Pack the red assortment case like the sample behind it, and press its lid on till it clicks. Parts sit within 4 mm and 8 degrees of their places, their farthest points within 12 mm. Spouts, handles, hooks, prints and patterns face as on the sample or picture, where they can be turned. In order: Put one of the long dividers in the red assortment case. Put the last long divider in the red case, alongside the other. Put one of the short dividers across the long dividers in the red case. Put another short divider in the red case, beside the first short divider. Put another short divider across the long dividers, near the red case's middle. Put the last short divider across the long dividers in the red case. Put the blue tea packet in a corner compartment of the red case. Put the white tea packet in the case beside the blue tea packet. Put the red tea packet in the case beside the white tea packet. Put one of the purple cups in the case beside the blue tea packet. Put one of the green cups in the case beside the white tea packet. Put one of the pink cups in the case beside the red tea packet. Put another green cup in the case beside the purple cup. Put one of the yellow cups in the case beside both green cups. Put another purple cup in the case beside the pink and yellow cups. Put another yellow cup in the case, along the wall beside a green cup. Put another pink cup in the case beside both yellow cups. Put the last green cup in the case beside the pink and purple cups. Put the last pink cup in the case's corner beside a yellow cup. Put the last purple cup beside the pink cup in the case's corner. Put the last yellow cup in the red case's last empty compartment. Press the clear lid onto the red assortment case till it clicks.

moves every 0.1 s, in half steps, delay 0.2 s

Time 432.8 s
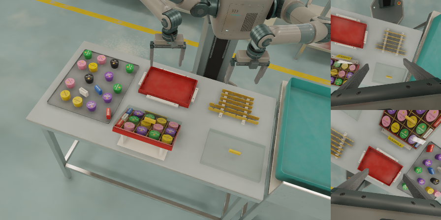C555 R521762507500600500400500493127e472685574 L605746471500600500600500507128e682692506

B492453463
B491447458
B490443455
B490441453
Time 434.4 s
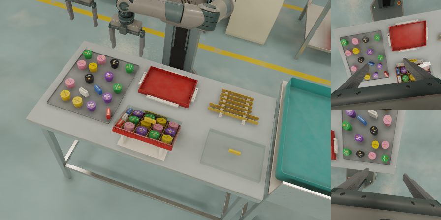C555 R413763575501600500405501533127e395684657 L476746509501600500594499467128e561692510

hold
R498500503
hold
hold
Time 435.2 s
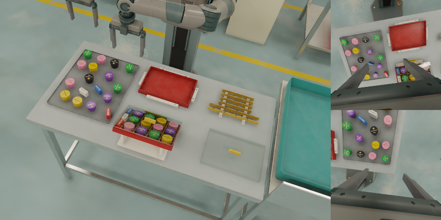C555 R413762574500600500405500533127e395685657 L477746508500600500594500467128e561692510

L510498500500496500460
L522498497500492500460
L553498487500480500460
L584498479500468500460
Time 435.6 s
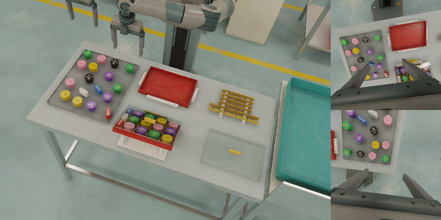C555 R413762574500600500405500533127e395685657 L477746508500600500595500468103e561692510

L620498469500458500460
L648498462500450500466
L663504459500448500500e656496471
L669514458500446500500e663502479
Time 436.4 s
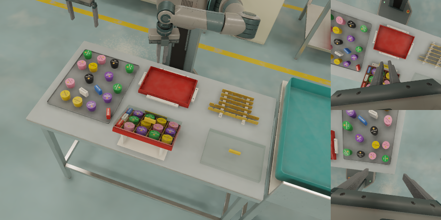C555 R413762574500600500405500533127e395685657 L520750497499600499598501518016e601692502

L671616458501446498500e657572512
L671624458500446500500e654578523
L671626458500446500500e651580533
L671626458500448500500e644582543
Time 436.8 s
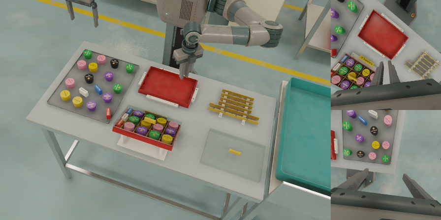C555 R413762574500600500405500533127e395685657 L548767489500600500588500548016e629701502

L670620456500448500500e632578551
L670614456501446498500e622572558
L669602458500446497500e612564564
L663588459498448499500e597554564
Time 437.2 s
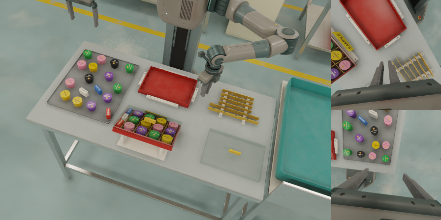C555 R414762574500600500405500533127e395685657 L577788482499600500569500573016e654714509

L649572463498450499500
L630558469498456499500
L602540475498466499500
L575528482498478499500
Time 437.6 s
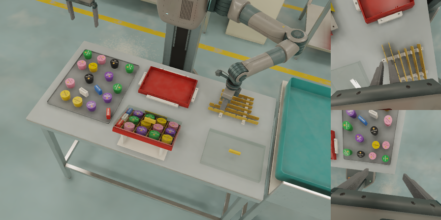C555 R414762574500600500405500533127e395685657 L603803475499600500544500590016e672724520

L546516490
L524508495
L511502499
hold
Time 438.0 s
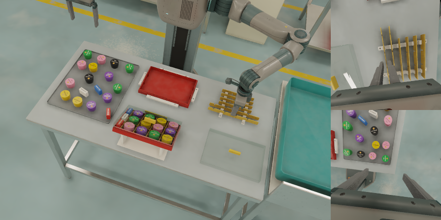C555 R414762574500600500405500533127e395685657 L615808471500600500532500595016e679728526

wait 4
L500496503
hold
L500496503
hold
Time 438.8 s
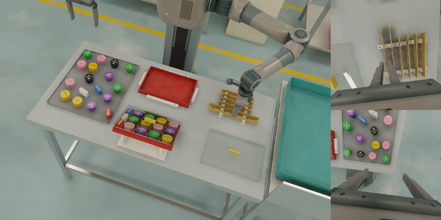C555 R414762574500600500405500533127e395685657 L616808471500600500532500595016e680729527

hold
L498506503500498500500
L498514503
L498528503
L499534504
L500530503
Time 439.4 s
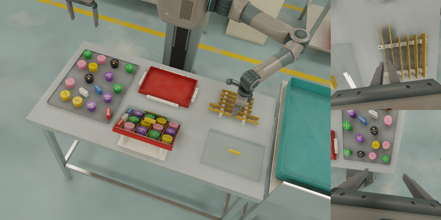C555 R414762574500600500405500533127e395685657 L616809471500600500531500595016e679729527

L500520503
hold
hold
hold
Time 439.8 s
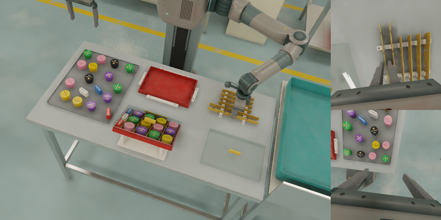C555 R414762574500600500405500533127e395685657 L616815472500600500531500595016e679731526

L499498502500500500484
hold
hold
hold
hold
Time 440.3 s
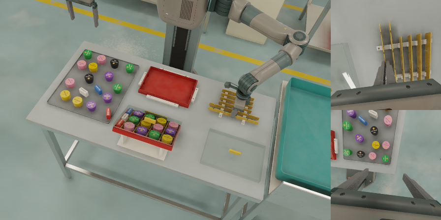C555 R414762574500600500405500533127e395685657 L616815472500600500531500595002e679731526

L502490501
L502478501
L500456503e500480503
L496438505
L479434511
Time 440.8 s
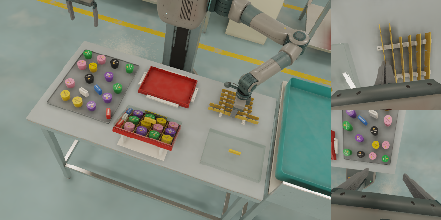C555 R414762574500600500405500533127e395685657 L616814471500600500531500595002e679730526

L457442520
L419462536
L385480551
L357492562
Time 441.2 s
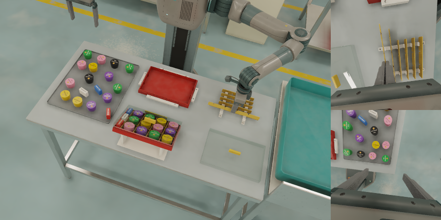C555 R414762574500600500405500533127e395686657 L613804473500600500531501595002e679726526

L344496569502500501500e408478427
L337500574e393476423
L334498574e380476423
L334500574e366484425
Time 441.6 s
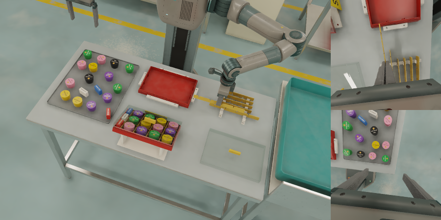C555 R414762574500600500405500533127e395685657 L591802482501600500531500595002e668724517

L336498573e357486430
L338500572e351488438
L344504572e343492448
L357510564
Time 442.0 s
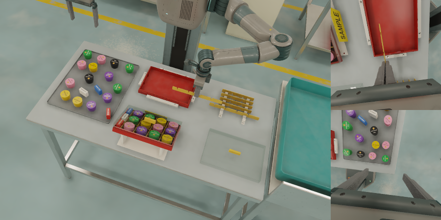C555 R414762574500600500405500533127e395685657 L563802494501600500531500595002e646720504

L376516556
L404518542
L432518533
L459512521
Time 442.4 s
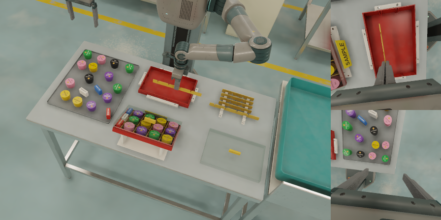C555 R413762574500600500405500533127e395685657 L538803505501600500531499595002e621719496

L477508513
hold
hold
hold
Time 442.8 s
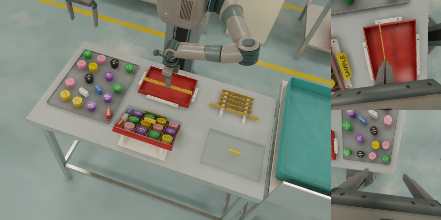C555 R413762574500600500405500533127e395685657 L529806509500600500531500595002e610721494

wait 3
L504498501
hold
L504498501
hold
hold
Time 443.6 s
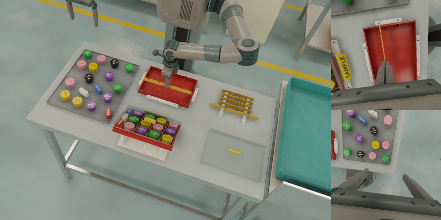C555 R413762574500600500405500533127e395685657 L528806509500600500531500595002e610721494

L503504500
L503510500
L504524501
L504536501
L503540502e494518498
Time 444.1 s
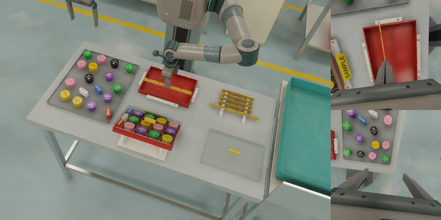C555 R413762574500600500405500533127e395685657 L528807509500600500531500595002e610721494

L503536502e494516498
L502524501e494516498
L502514501e497514498
Le498508499
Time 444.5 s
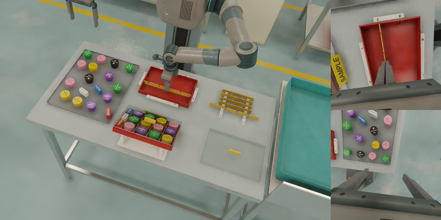C555 R413762574500600500405500533127e395685657 L529814509500600500531500595002e609725494

hold
hold
hold
hold
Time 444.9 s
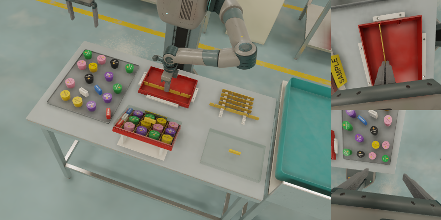C555 R413762574500600500405500533127e395685657 L529815509500600500531500595002e609726494

L502500501500500500515
hold
hold
hold
L503492502
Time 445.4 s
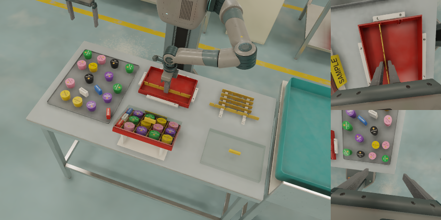C555 R413762574500600500405500533127e395685657 L528815509500600500531500595017e609726494

L503484502
L504468501
L503448500
L515440497
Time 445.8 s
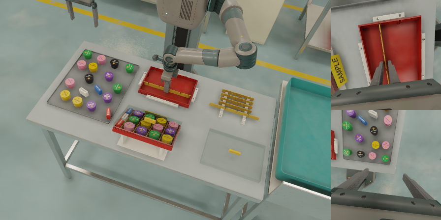C555 R413762574500600500405500533127e395685657 L529814509500600500531500595017e609725494

L532448492
L566464480
L604482466e607492519
L635492455e638498530
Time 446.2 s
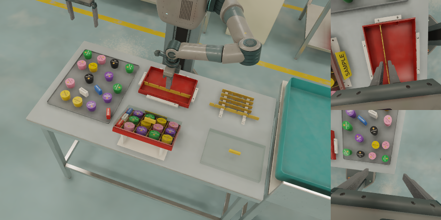C555 R413762574500600500405500533127e395685657 L531805508500600500531500595017e612721495

L657496449e658506543
L667498447e661510556
L671498445e660512567
L671500445e651514576
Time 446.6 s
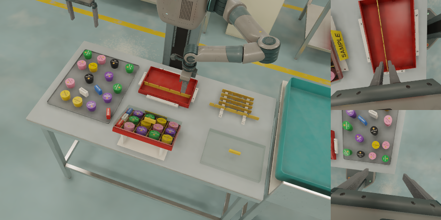C555 R414762574500600500405500533127e395685657 L554804500500600500531500595017e634720499

L672500443
L669500444
L668502445
L657508449
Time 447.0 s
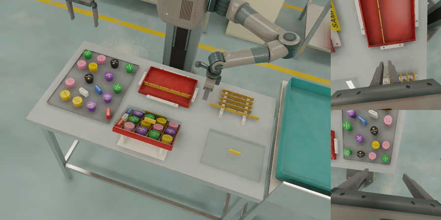C555 R414762574500600500405500533127e395685657 L582804491499600501531500595017e661722512

L641516454e573516569
L616520463
L589518473
L559514482
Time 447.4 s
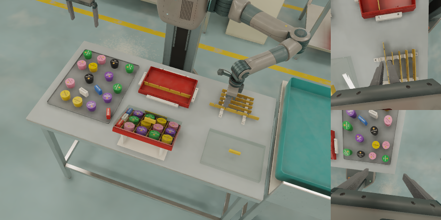C555 R414762574500600500405500533127e395685657 L608806482499600501531500595017e678727526

L536508490
hold
L506502499
L502500501
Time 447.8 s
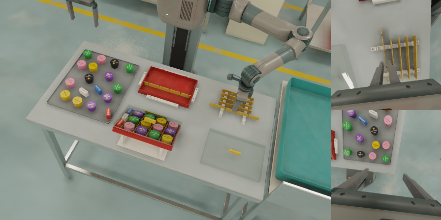C555 R414762574500600500405500533127e395686657 L618808479500600501531500595017e683729531

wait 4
L499498502
hold
hold
L499498502
hold
hold
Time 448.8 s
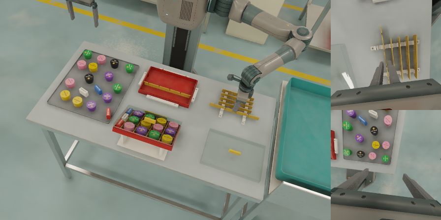C555 R414762574500600500405500533127e395686657 L618808478500600500531500595017e683729531

L500506503
L500514503
L502528504
L500534503
L502530501
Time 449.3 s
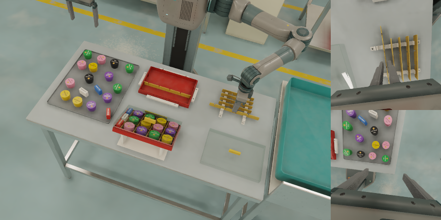C555 R414762574500600500405500533127e395686657 L618810479500600500531500595017e683729531

L500520503
hold
L500502503
hold
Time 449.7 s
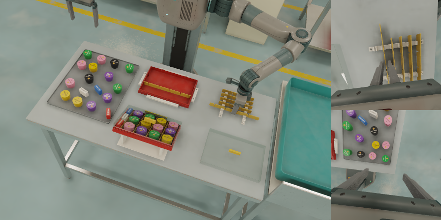C555 R414762574500600500405500533127e395686657 L618815479500600500531500595017e683731531

hold
L500498500500500500483
hold
hold
hold
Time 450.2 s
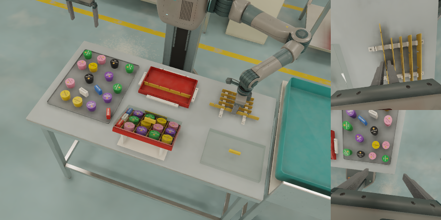C555 R414762574500600500405500533127e395686657 L618815479500600500531500595002e683731531

L500494503
L500486503
L500468503
L499444502
L490434507
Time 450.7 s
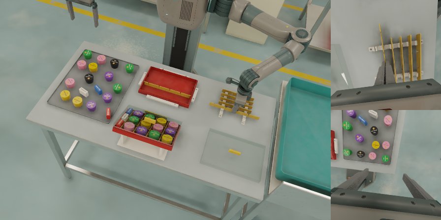C555 R414762574500600500405500533127e395686657 L618814479500600500531500595002e683731531

L471438518
L442454533e477474477
L404472552
L375486568
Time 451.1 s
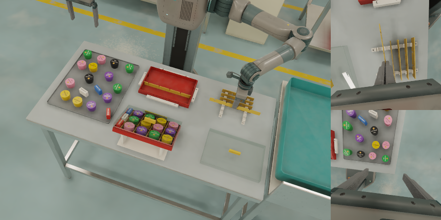C555 R414762574500600500405500533127e395686657 L615804480500600500531500595002e683728531

L353496579
L344498585e408476419
L342500588e389472415
L341498589e372470414
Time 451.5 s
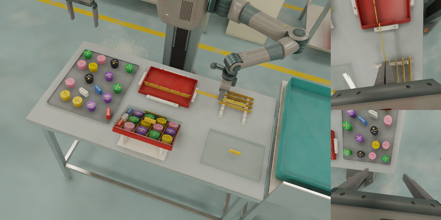C555 R414762574500600500405500533127e395686657 L595802491501600500531500595002e675724523

L339498588500500503500e355476416
L340498587e346480422
L343502586e334484430
L354508582e334488443
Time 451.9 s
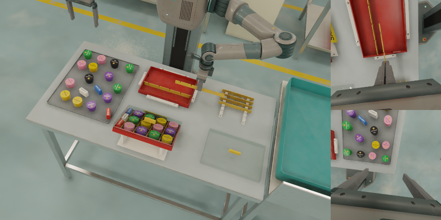C555 R414762574500600500405500533127e395686657 L568802505501600500531500595002e654719508

L369516576
L392518561
L419518546
L446516531
